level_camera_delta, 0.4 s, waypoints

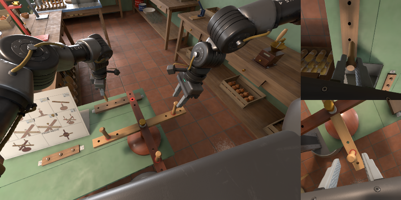R 116 413 314, -25 97 -5, -17 1 99, 47. L -272 538 465, -18 98 -2, 16 1 -99, 20. Base. Camera 702, 0 80 60, 100 0 0

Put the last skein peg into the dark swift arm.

R584466525501500500523 L580419469500500500491 B500500500
